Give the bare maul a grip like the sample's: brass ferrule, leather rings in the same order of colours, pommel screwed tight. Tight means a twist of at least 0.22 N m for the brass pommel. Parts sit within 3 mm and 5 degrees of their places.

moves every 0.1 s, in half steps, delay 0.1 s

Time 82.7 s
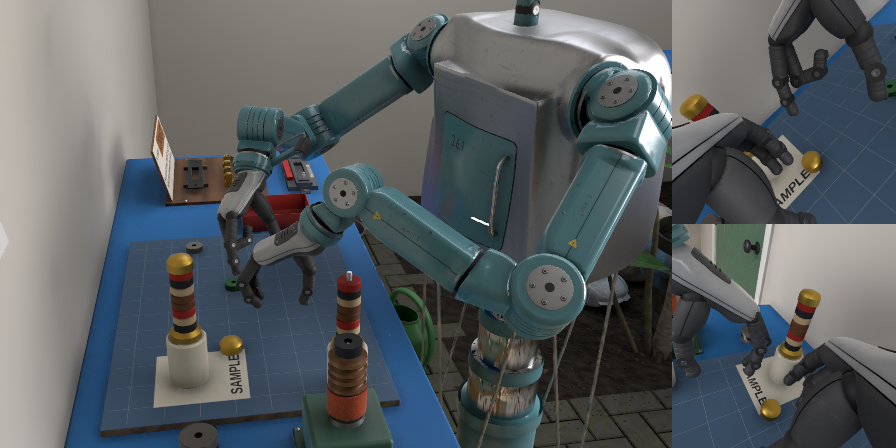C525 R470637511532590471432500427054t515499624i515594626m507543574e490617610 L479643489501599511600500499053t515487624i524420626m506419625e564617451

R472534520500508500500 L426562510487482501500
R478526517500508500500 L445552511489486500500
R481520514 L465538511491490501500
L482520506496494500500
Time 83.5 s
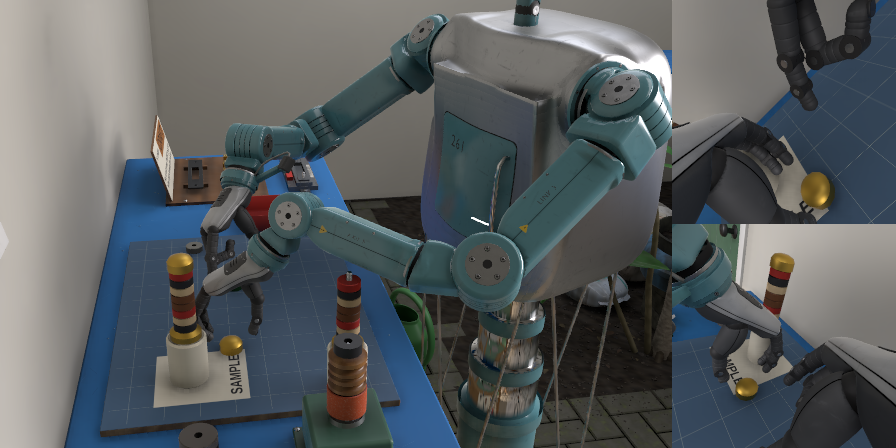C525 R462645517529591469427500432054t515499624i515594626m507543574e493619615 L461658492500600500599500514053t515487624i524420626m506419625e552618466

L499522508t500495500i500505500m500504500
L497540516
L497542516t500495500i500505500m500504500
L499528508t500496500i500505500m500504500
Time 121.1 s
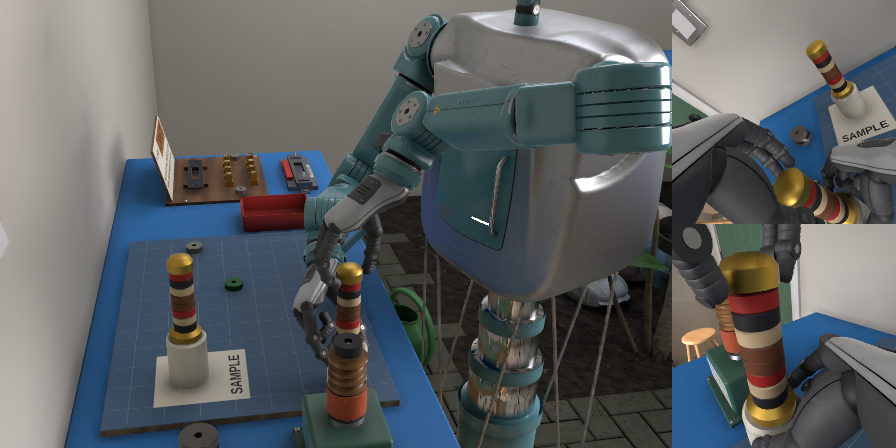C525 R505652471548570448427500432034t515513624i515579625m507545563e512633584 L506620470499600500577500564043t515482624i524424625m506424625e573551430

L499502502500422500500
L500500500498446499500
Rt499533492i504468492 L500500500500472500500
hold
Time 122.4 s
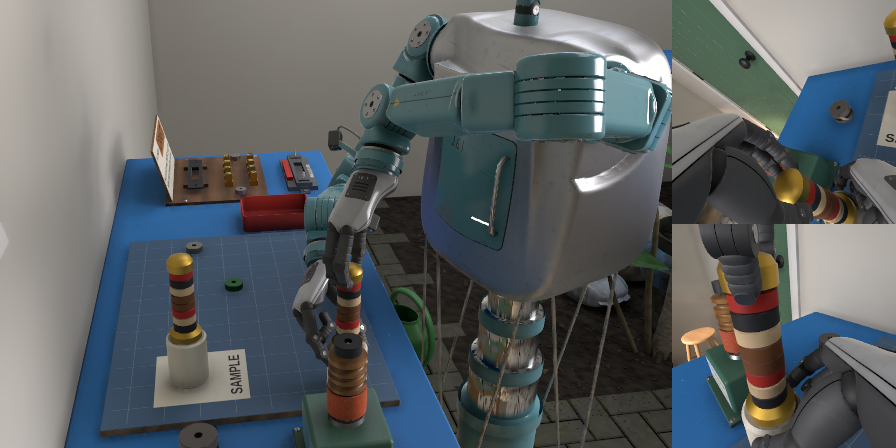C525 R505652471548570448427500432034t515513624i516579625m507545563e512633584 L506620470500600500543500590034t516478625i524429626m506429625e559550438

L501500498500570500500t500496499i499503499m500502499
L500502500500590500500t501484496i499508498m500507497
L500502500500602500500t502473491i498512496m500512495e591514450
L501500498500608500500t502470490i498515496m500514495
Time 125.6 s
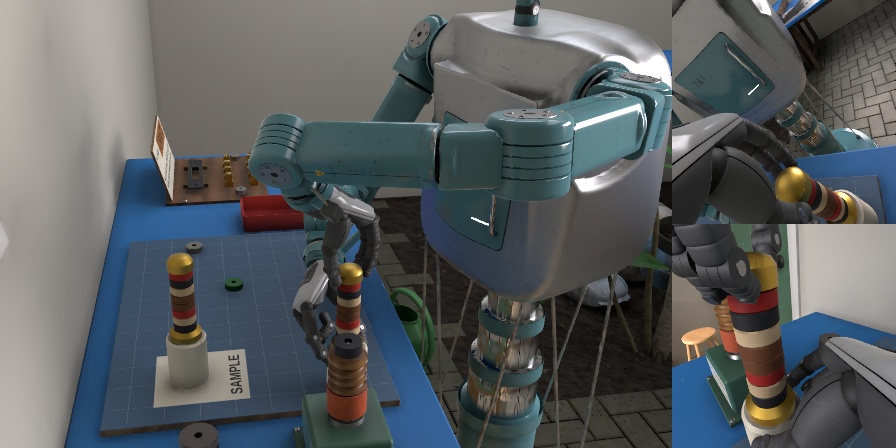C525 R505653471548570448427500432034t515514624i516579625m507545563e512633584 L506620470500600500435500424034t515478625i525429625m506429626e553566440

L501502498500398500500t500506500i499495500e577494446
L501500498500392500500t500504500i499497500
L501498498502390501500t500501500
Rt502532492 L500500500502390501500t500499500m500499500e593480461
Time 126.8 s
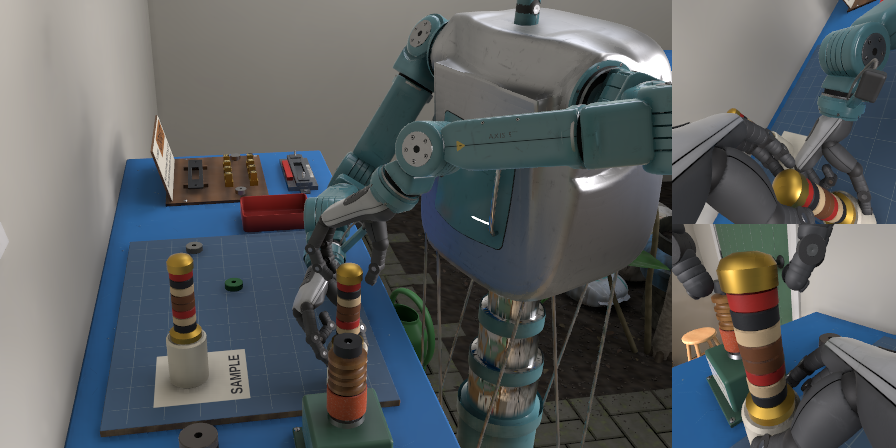C525 R505653471548570448427500432034t516514624i517579625m507545563e512633584 L506620470501600500596499471043t515482625i524424625m507424626e588553424

L496496500499410502500
L498500499501402503500
L498500499501394503500
L497500501500390500500e403480548
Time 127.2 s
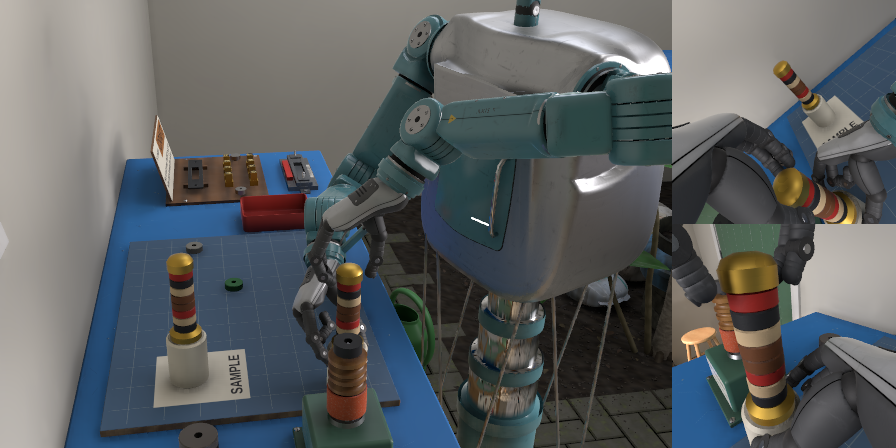C525 R505653471548570448427500432034t516514624i517579625m507545563e512633584 L506620470500600500593500536043t515482625i524424625m507424626e580552427

L497500501500390500500
L500500500500406500500
L502502501500428500500
L500502500499458497500e468494523
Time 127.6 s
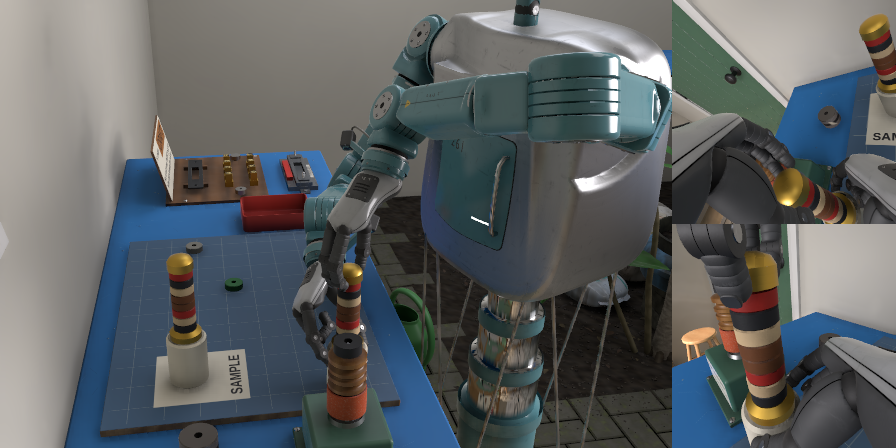C525 R505653471548570448427500432034t516514624i517579625m507545563e512633584 L506620470499600500548500588043t515482625i524424625m507424626e562550436

hold
L500500500500498500500
hold
L498500499500500500500
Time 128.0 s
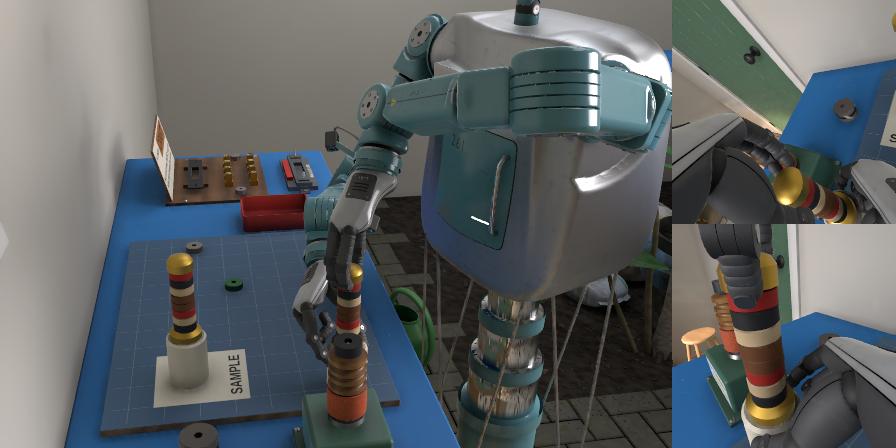C525 R505653471548570448427500432034t516514624i517579625m507545563e512633584 L506620470500600500536500593043t515482625i524424625m507424626e558549439

L498500499
hold
Lt500495500i500505500m500505500
L501500498500502500500m500506500
L501500498500508500500t500495500i500505500m500506500
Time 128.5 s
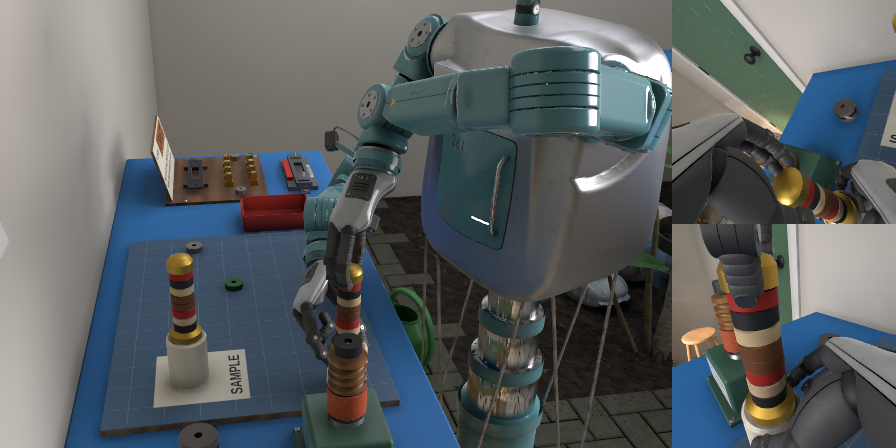C525 R505653471548570448427500432034t516514624i517579625m507545563e512633584 L506620470500600500536500593038t515480625i524427625m507426626e558549439

L501500498500518500500t500495500i500505500m500506500
L500500500500534500500t500495500i500506500m500500499
L500502500500556500500t500498500i499502500m500503499
L500502500500566500500t501486496i499507498m500508497
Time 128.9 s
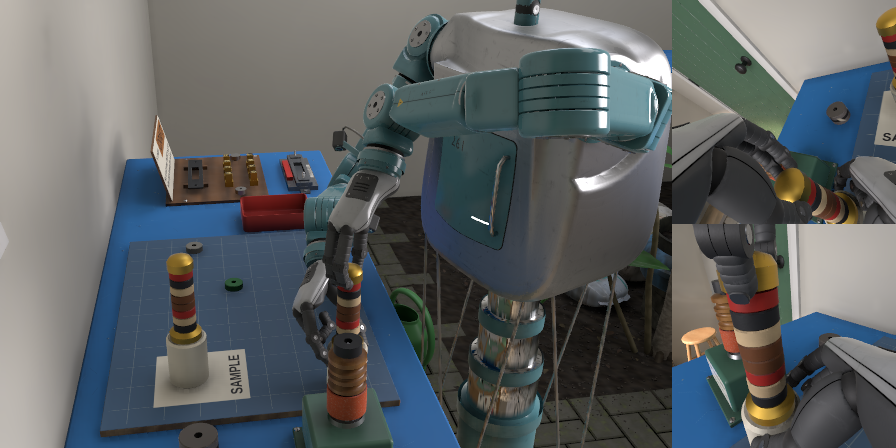C525 R505653471548570448427500432034t516514624i517579625m507545563e512633584 L506620470500600500548500588031t515476625i524430626m506430626e561549437

L503500499500556500500t502476492i498512496m499514495
L501500498500542500500t501475492e540500478
L500500500500536500500t500478493
L500498500500536500500m500512496
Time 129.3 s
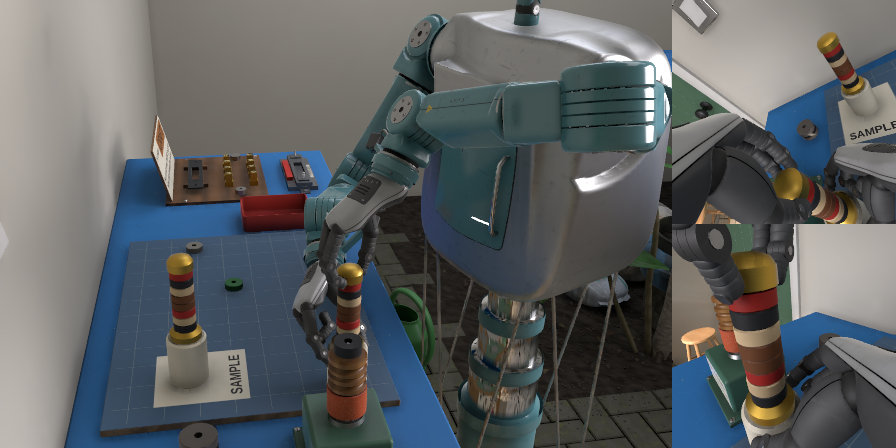C525 R505653471548570448427500432034t516514624i517579625m507545563e512633584 L506620470500600499578500562028t517474624i524431625m506430625e570551431

L501498498502536501500t500480494i499510497
L501500498503546499500
L501500498501572498500e560508476
L501500498500590500500t500477493i498512497m500513496
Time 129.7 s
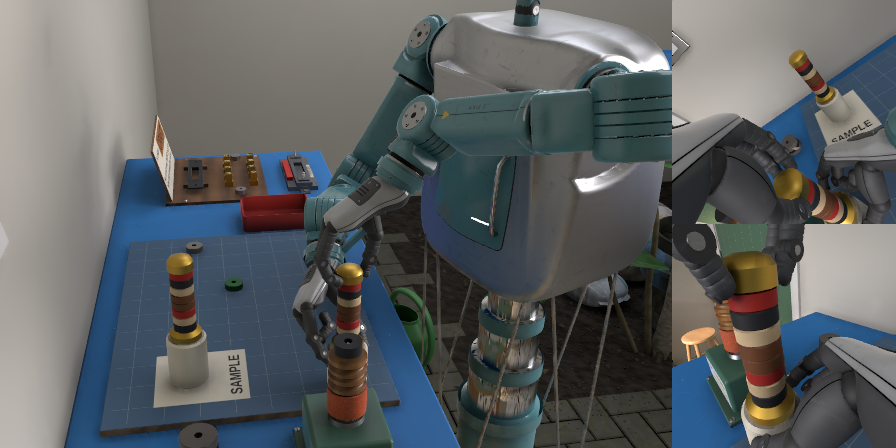C525 R505653471548570448427500432034t516513624i517579625m507545563e512633584 L506620470500600500595500532029t517474624i524431625m506430625e581553426

L501500498500588500500t500474491i498513496m500514495e549498486
L501500498500580500500t500471489i498515496m500516494
L499500497500576500500
L499500497500574500500e502522494
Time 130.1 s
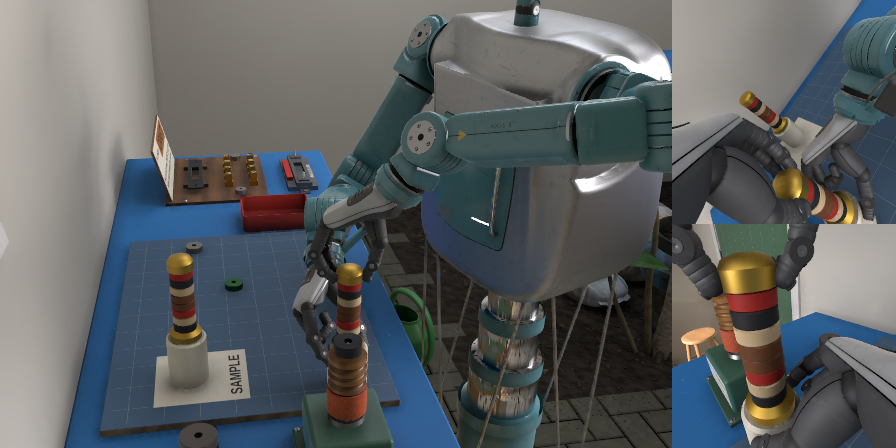C525 R505653471548570448427500432034t516514624i517579625m507545563e512633584 L507620470501600500598499478028t516474624i524431625m506430625e588553424

L499500497500574500500
L498500499500580500500
L498500499500588500500
L498500499500594500500
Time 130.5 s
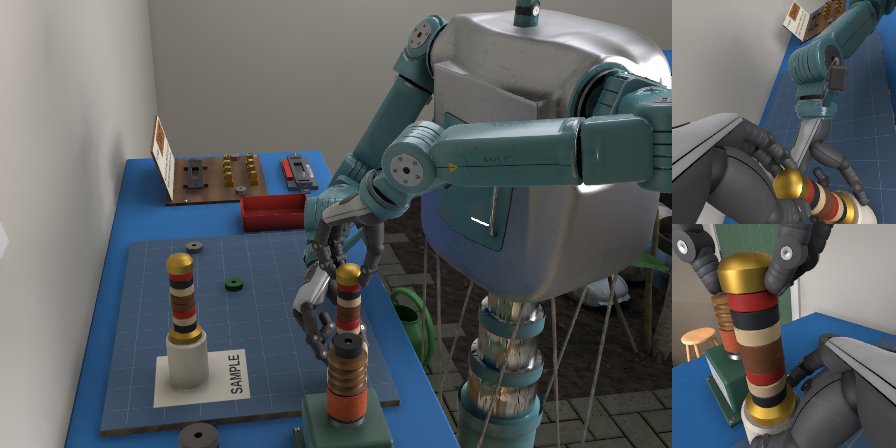C525 R505653471548570448427500432034t516514624i517579625m507545563e512634584 L506620470500600500573500431028t516474624i524432625m507431625e586558423

L498500499500602500500
L497500501500608500500e412520532
L497500501498610499500
L499500502498610499500e404508550
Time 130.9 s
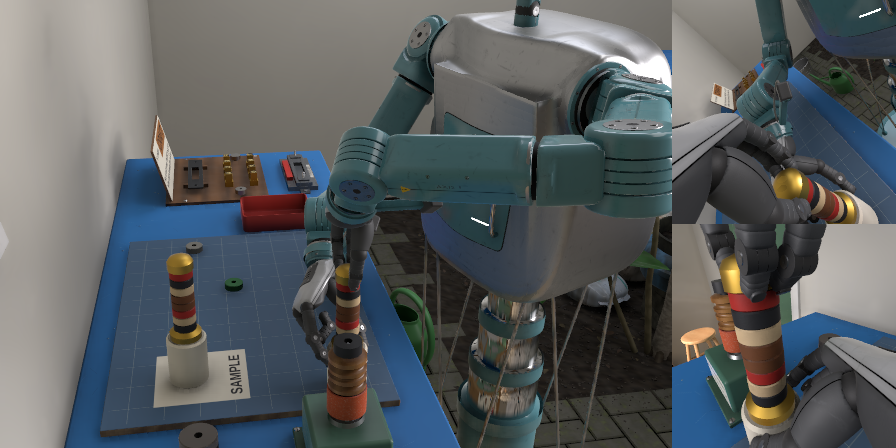C525 R505653471548570448427500432034t516514624i516579625m507545563e512633584 L506620469499600500502500400028t516474624i524432625m507431625e569565429

L499500502499610497500
L499500502499604497500e423498558
L499500502498584499500
L502500501496560498500
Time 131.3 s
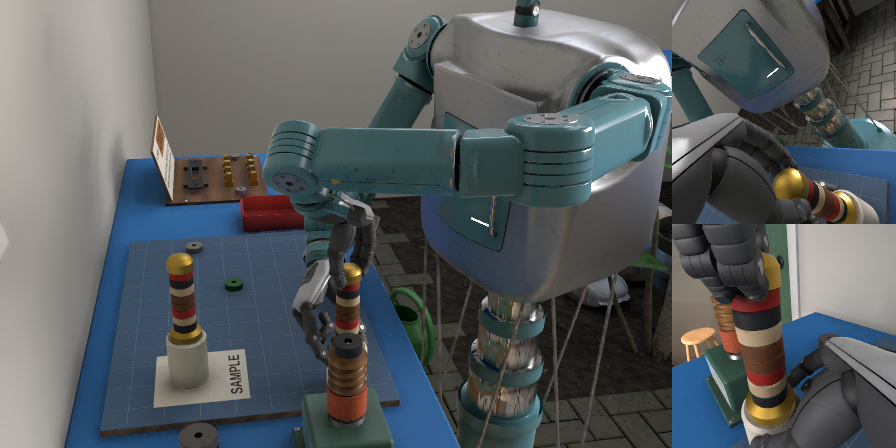C525 R504653471548570448427500432034t516513624i516579625m507545563e512633584 L506620470499600501440501420028t516474624i524432625m507431625e556566437

L502500501496532498500
hold
hold
L500500500498500499500t500474491i498513496m499514495
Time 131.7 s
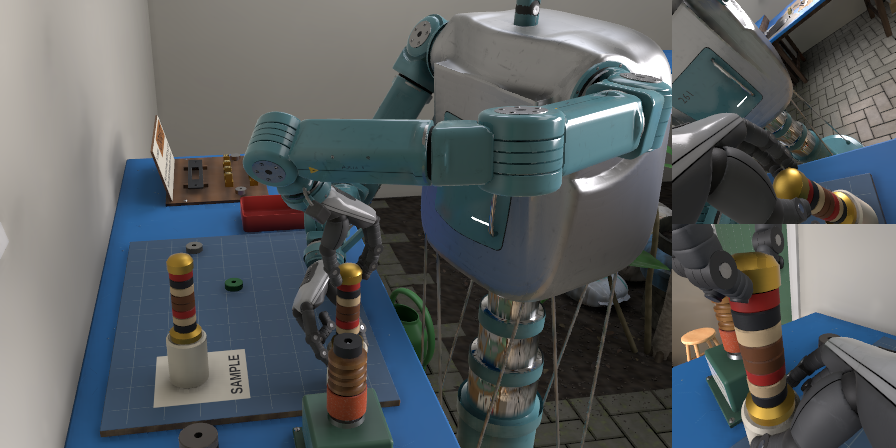C525 R505653471548570448427499432034t516513624i516579625m507545563e512633584 L506620470500600501421500439028t516474624i524432625m507431625e551566442

L500500500500496500500t500488497i499506499m499506498
L500500500500488500500t500501500i500499500m501500500
L500500500500478500500m500499500
L500500500500456500500t500501500i500498500m500498500
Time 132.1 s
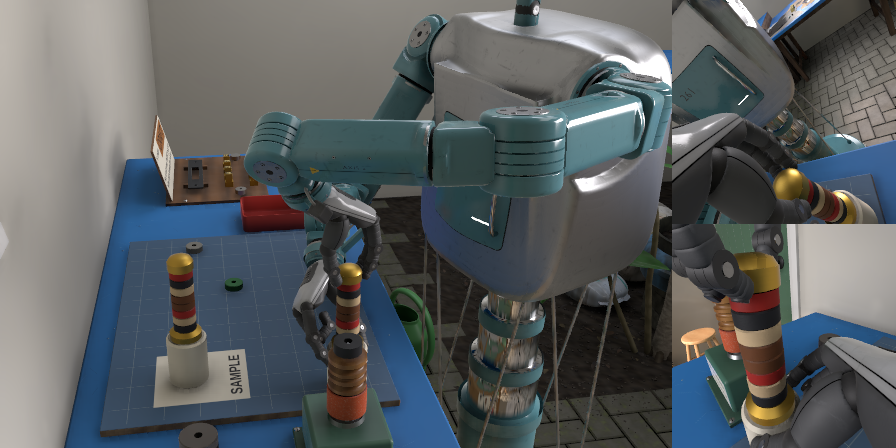C525 R505653471548570448427500432034t516514624i517579625m507545563e512633584 L506620470500600500425500434031t516476624i524431625m507430625e552566440

L500500500500434500500t500501500i500498500m500498500e541494465
L500500500500412500500t500503500i500496500m500496500
L501500498500398500500t500506500i500494500m500496500
L501500498500390500500t500506500i500496500e587496448
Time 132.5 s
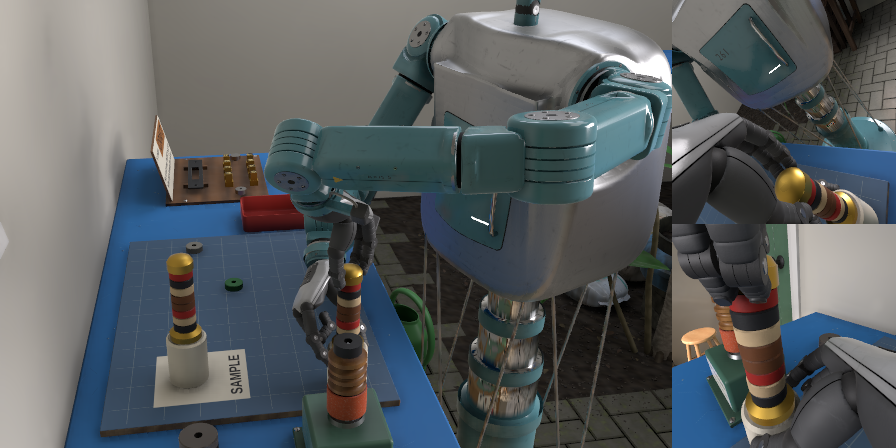C525 R505653471548570448427500432034t516514624i517579625m507545563e512633584 L506620470500600500467499406038t516479624i524427625m507426625e564566431

L501500498500390500500t500503500
L500500500502388501500e587478465
L500500500502390501500t500499500
L500500500502404501500e561456489
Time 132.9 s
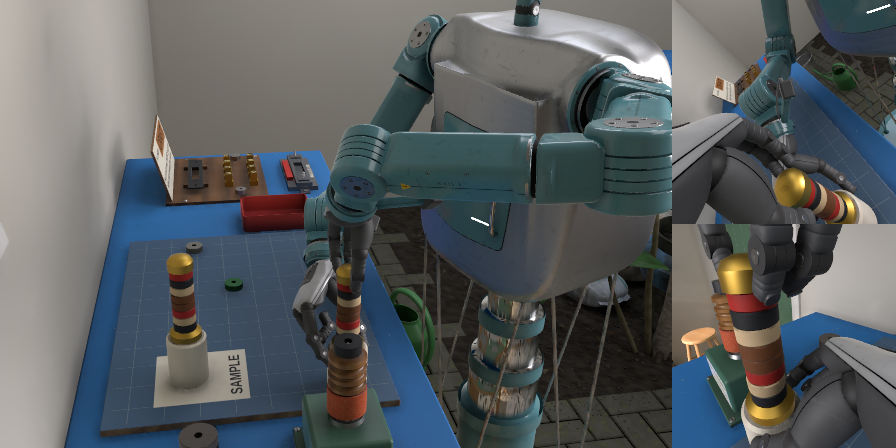C525 R505653471548570448427500432034t516514624i517579625m507545563e512633584 L506620470500600499535499406044t515483624i524424625m507424625e578563425

L500500500502418501500
L500500500500424500500
L502500501500426500500e514470504
Rt502532492 L501500503500428500500e504488502
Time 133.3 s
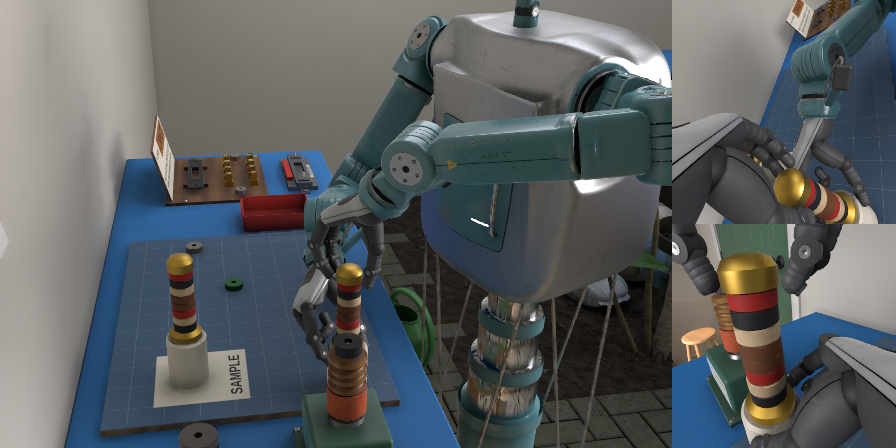C525 R505653471548570448427500432034t516514624i517579625m507545563e512634584 L506620470501600499587499450043t516482624i524424625m507424625e588553424

L500500500502426501500
L498500499500418500500
L496498498499408502500
L496500500499400502500e433486524
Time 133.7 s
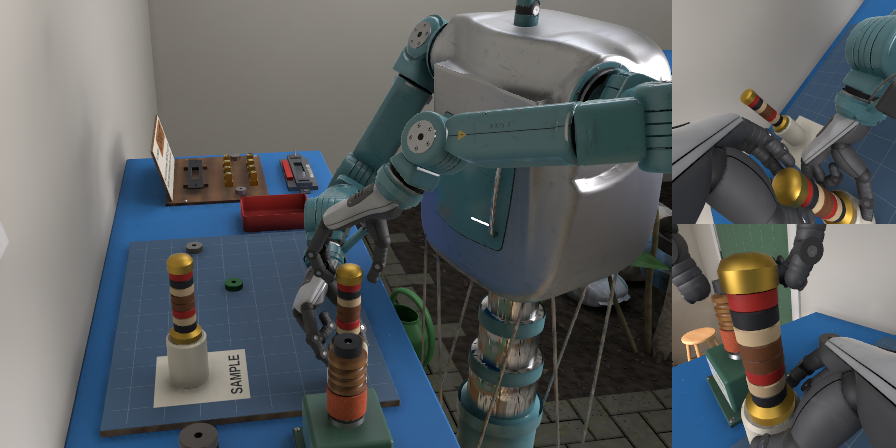C525 R505653471548570448427500432034t516514624i517579625m507545563e512633584 L507620470501600500600499495043t516482624i524424625m507424625e586552425

L497500501501392503500
L497500501500388500500e403478550
L500500500500388500500
L498500499500402500500
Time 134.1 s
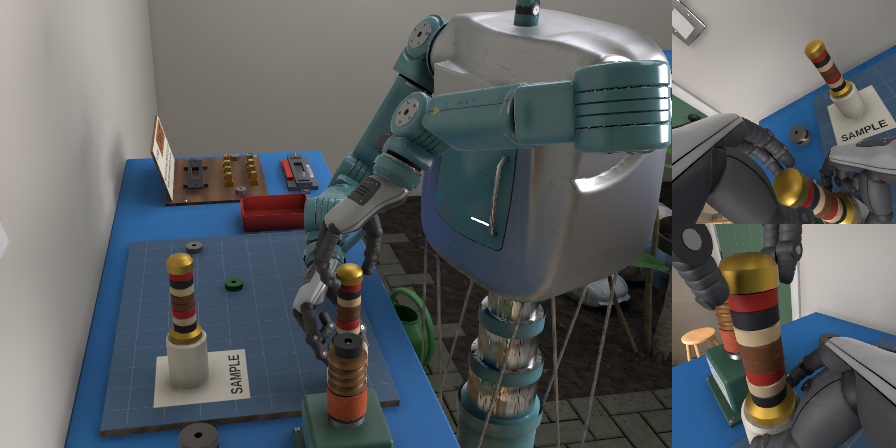C525 R505653471548570448427500432034t516514624i517579625m507545563e512633584 L506620470500600500577500564043t516482624i524424625m507424625e570550432

L500502500500422500500
L500502500499452497500e463496530
L502500501499480497500
L500500500500494500500
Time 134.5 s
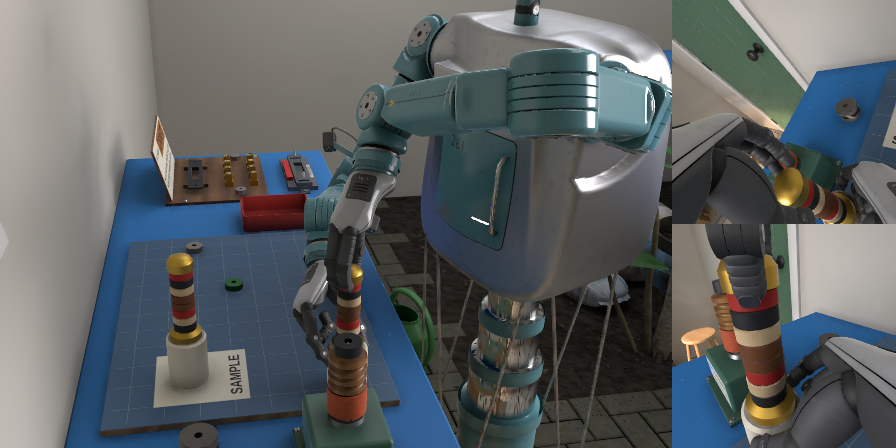C525 R505653471548570448427500432034t517514624i517579625m507545563e512633584 L506620470500600500531500595043t516482624i524424625m507424625e557549440

hold
hold
L500500500500504500500t500497500i500503500m500503500
L501500498500506500500t500495500i500505500m500505500
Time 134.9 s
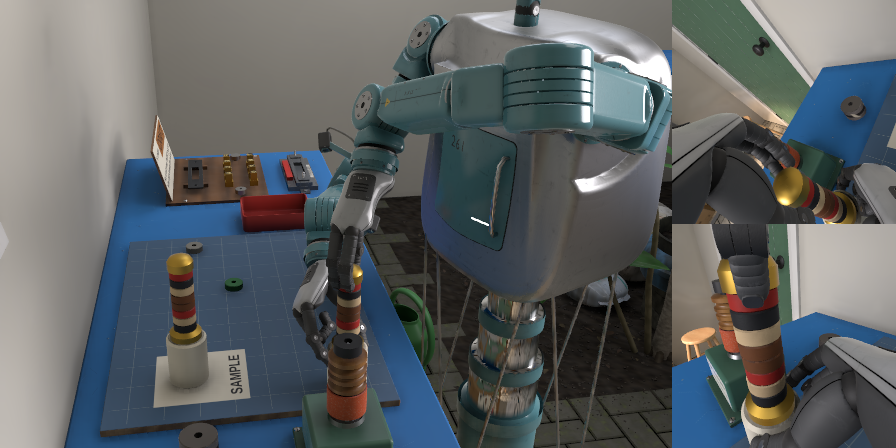C525 R505653471548570448427500432034t517514624i517579625m507545563e512633584 L506620470500600500528500596043t516482624i524424625m507424625e556549441

L501500498500514500500i500505500m500505500
L499500497500528500500t499496500i500505500m500505500
L498500499500550500500t499496500i500505500m499500500
L500500500500572500500t500496500i500505500m500499500
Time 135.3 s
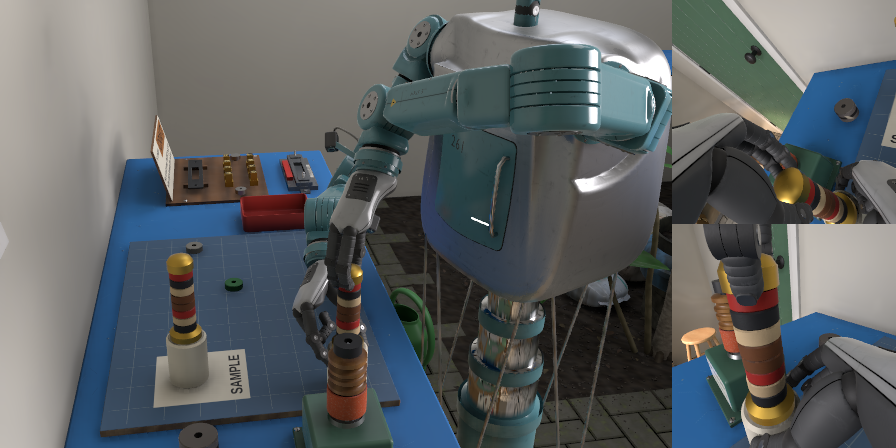C525 R505653471548570448427500432034t517514624i517579625m507545563e512633584 L506620470500600500543500590033t515478624i524430625m507429626e561549437

L502502501501590498500t500495499i499503499m500504499e576506450
L503502499501602498500t501483496i498508498m500510497
L501500498500608500500t502473491i498513496m499515495e597514452
L501500498502608501500t502471489i498515495m499515494
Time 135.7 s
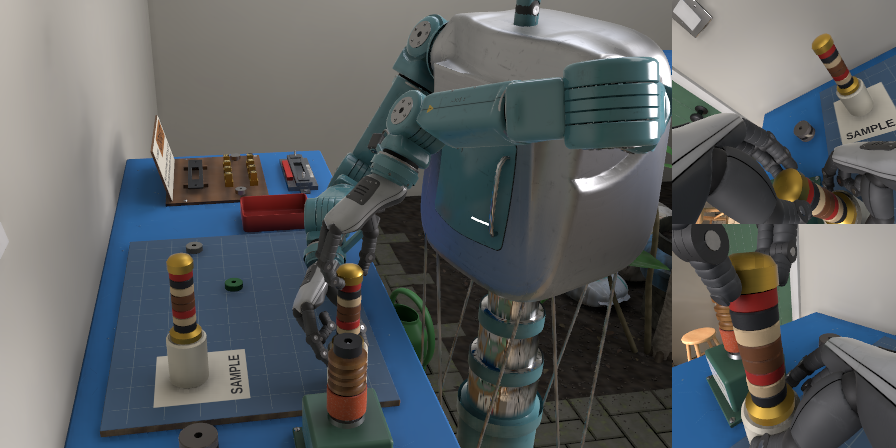C525 R505653471548570448427500432034t517514624i517579625m507545563e512633584 L506620470501600500584499554030t516475624i524431625m506430625e573550430

L501500498502598501500t501471489i498517495m499516494e569506477
L501500498502586501500
L499500497500580500500e524496495
L499500497500576500500t499472490
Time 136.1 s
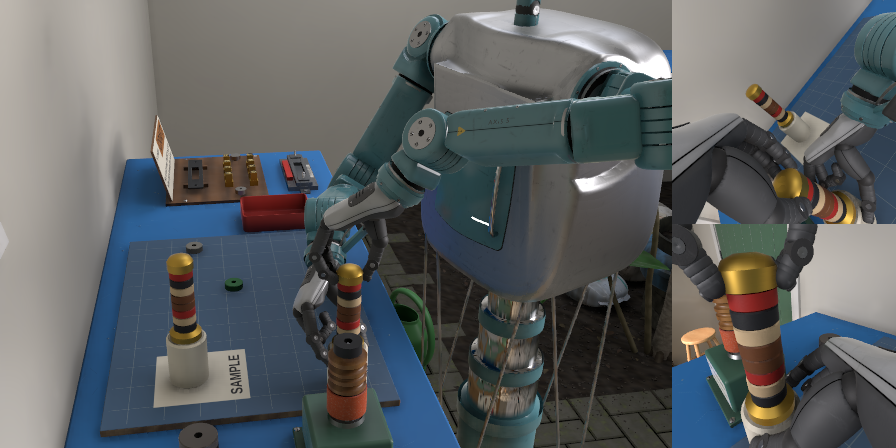C525 R505653471548570448427499432034t517513624i517579625m507545563e513633584 L507620470501600500599499487028t518474624i524431625m505431625e587552425

L497500497500572500500t498476492i498514496m501513496e501532492
L496500498500574500500t498477492e490562487
L499500497500582500500t498474491i498515496m501514495e479574493
L499500497500592500500t498471489i498516495m500515494
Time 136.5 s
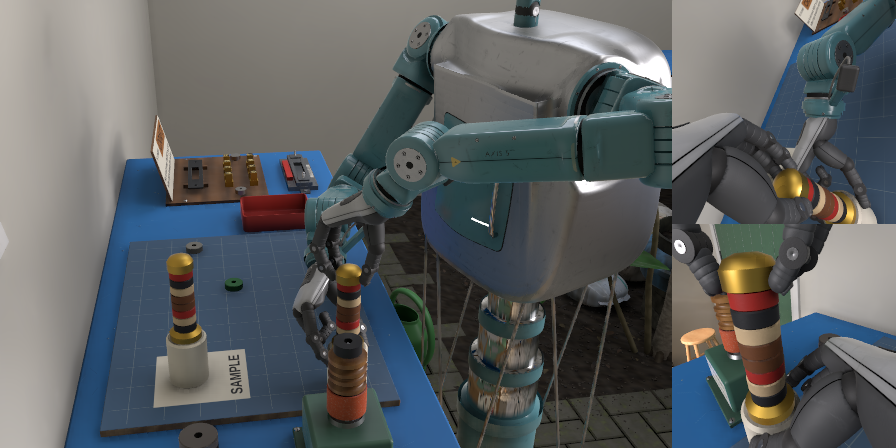C525 R505653471548570448427499432034t517514624i516579625m507545563e513633584 L506620470500600499575499434028t518474624i523432625m506431625e586562423

L500500500500602500500
L497500501500606500500
L497500501502588501500
L499500502500562500500
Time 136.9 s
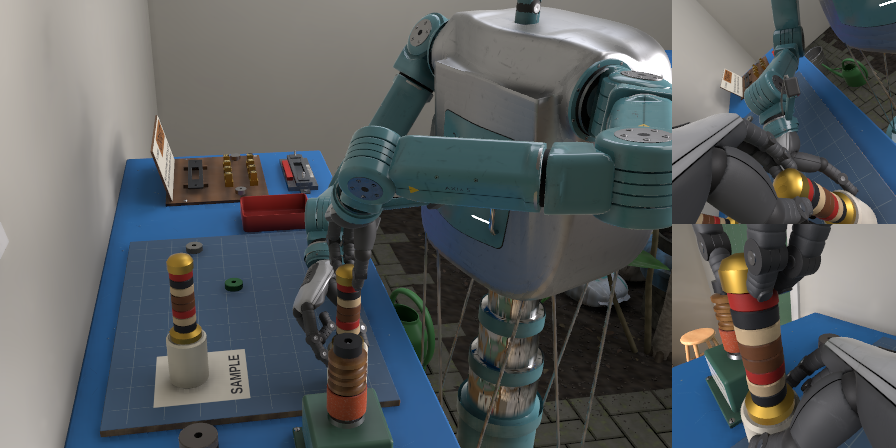C525 R505653471548570447426499432034t518513624i516579625m507545563e513633584 L506620469500600500515500401028t518474624i523432625m506431625e573568427

L502500501498544499500
L500500500498538499500t496471490
L497500501500538500500e466496518
L499500502500538500500
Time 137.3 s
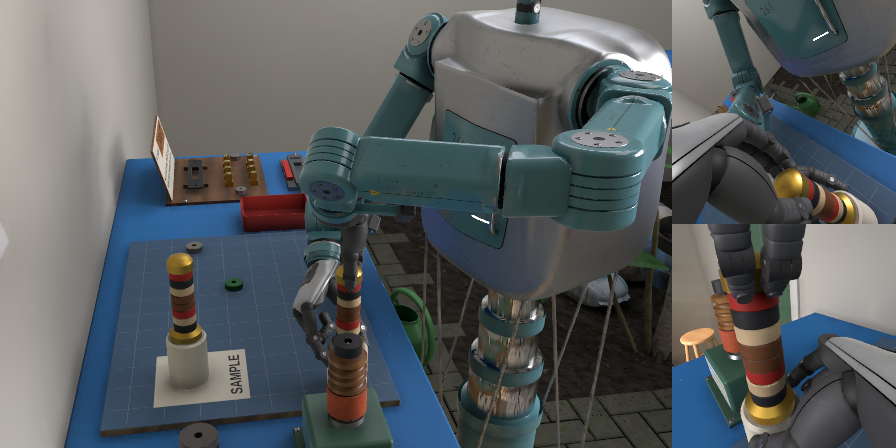C525 R505653471548570447426499432034t518513624i516579625m507545563e513633584 L506620470500600501484501401028t518474624i523432625m506431625e566569430

R500500500500500500500t499532492 L500500500500486500500
hold
hold
Lt501470489i499514496
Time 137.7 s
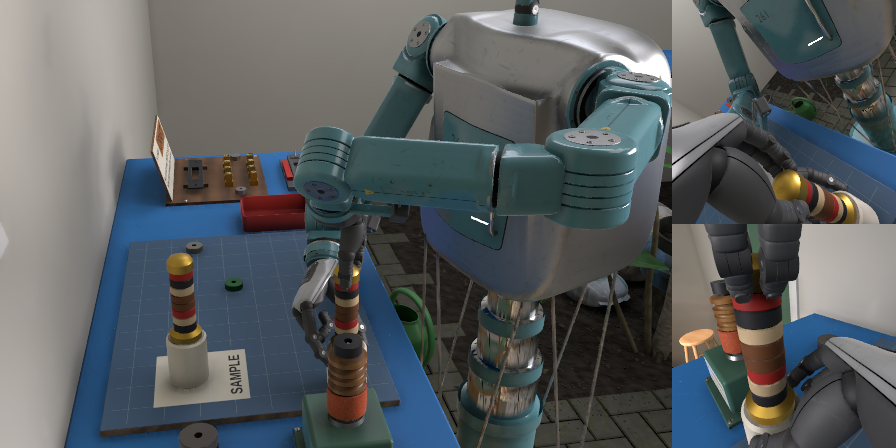C525 R504653471547570447426499433034t517514624i516579625m507545563e513633584 L506620470500600501487501401028t513475624i523433625m506431625e567569430

hold
L501500498498506499500
R501504498 L501500498500516500500
R500506500 L498500499500526500500
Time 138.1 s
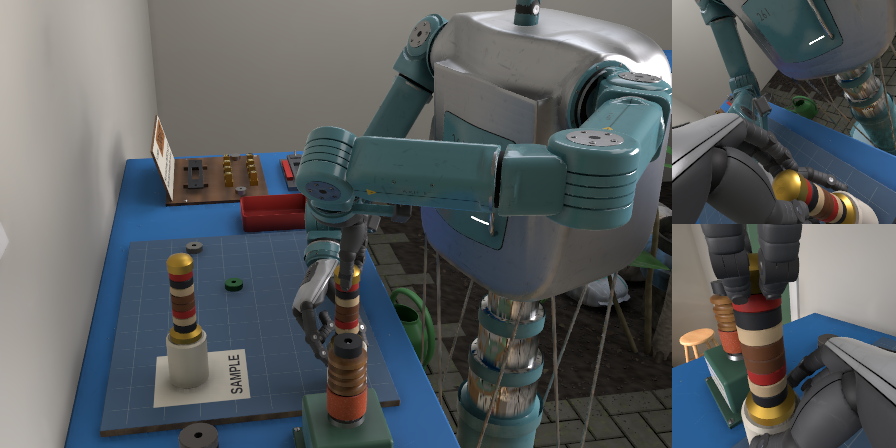C525 R505653471547570447426499433034t517514624i516579625m507545563e513633584 L506620469500600501486501401028t513475624i524433625m507431625e567569430

R500508500 L497500501500538500500
R500508500 L498500499500546500500
R500510500 L498500499500548500500
L497500501500548500500
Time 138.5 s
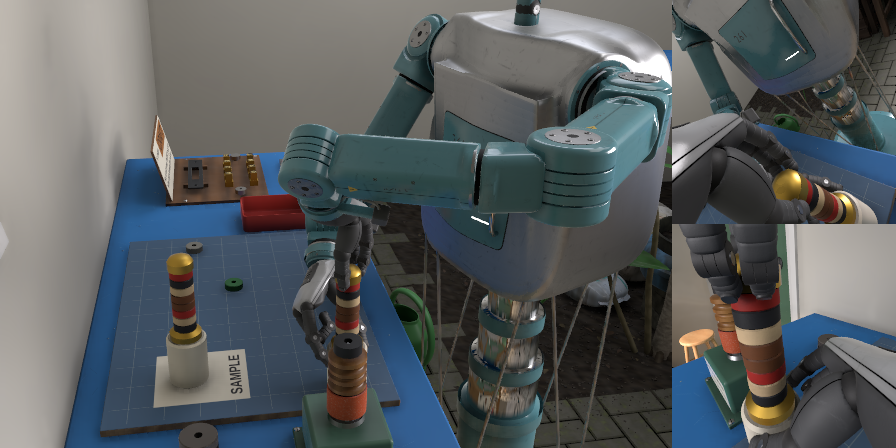C525 R505653471547570447426499433034t517513624i516579625m507545563e513633584 L506620469500600501462501407028t515475624i524433625m506431625e561570433

L497500501500548500500
L497502501500550500500e463492530
Rt498532492 L497502501498550499500
L497500501498542499500
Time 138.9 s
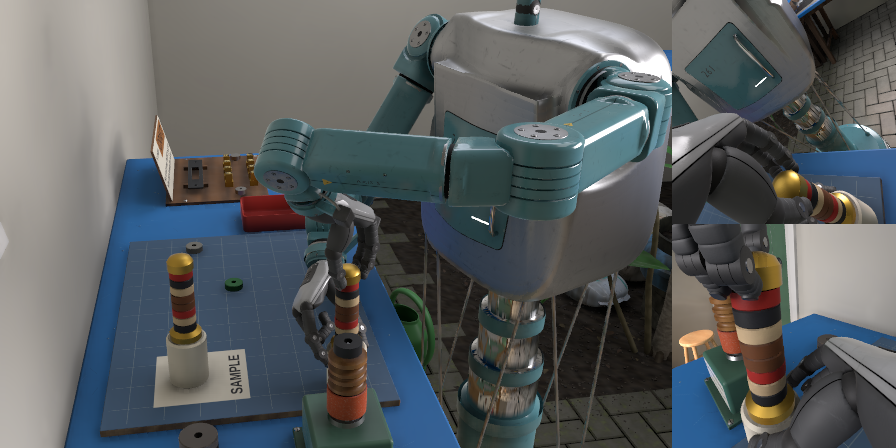C525 R504653471547570446426498433034t518513624i516579625m507545563e513633584 L506620469500600501431501428026t519474624i525434625m506431625e553569440

L497500501500530500500
L498500499500522500500
L500500500500520500500t494471489i498512496e489492511
L499500502500518500500
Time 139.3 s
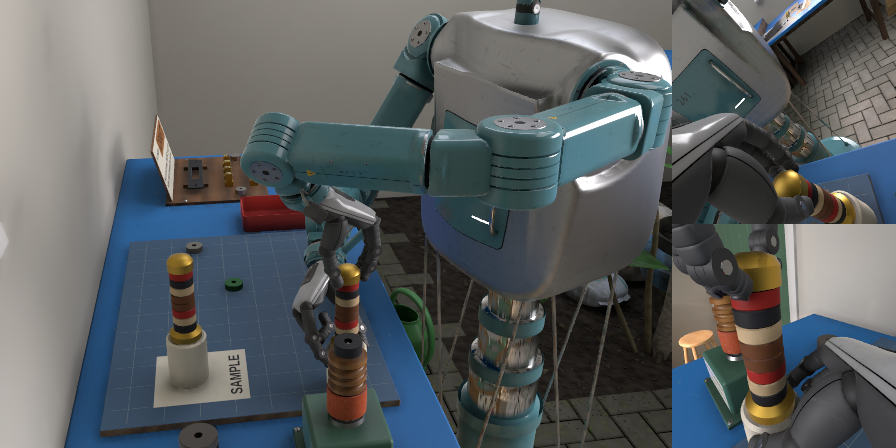C525 R504653471547570446426498433034t518513624i516579625m507545563e513633584 L506620469500600501419501441026t519474624i525434625m506431625e550569442

Rt497533492 L499500502500518500500e489486511
L499500502500516500500t493471489
L497500501500514500500e494488508
L497500501500512500500
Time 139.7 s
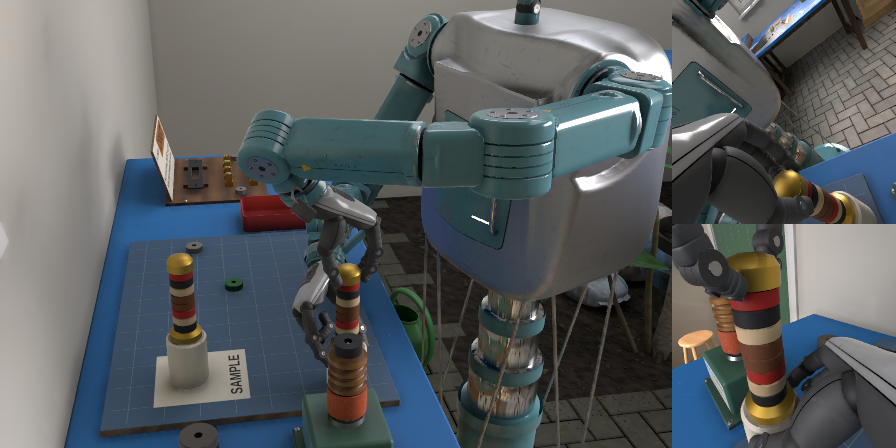C525 R504653471547570446426498433034t518513624i516579625m507545563e513633584 L506620469501600501413501451026t519474624i525434625m506431625e549567444

L499500502500510500500t492471489e495488507
Rt496533492 L499500502500510500500e495488507
L499500502500510500500e495490507
L497502501500508500500i499505499m500518494e498492506
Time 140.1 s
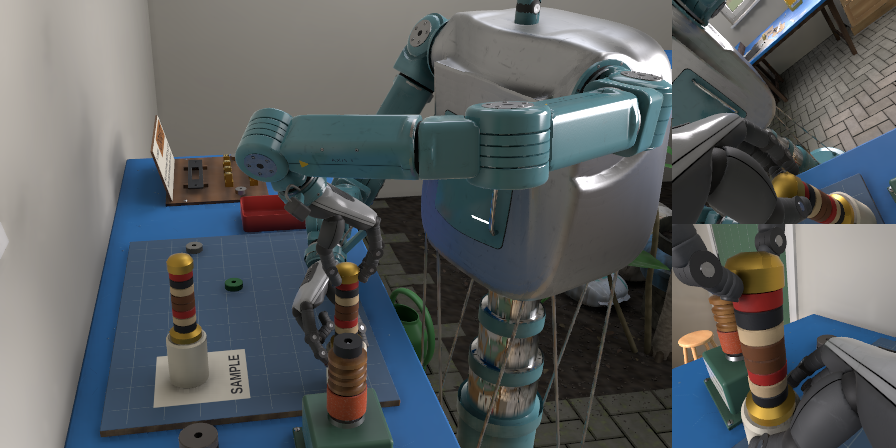C525 R504653471547570446426498433034t517513624i516578625m507545563e513633584 L506620469501600500410501456023t515472624i524439623m506430625e548565445

hold
hold
Lt497474490m499520492
hold
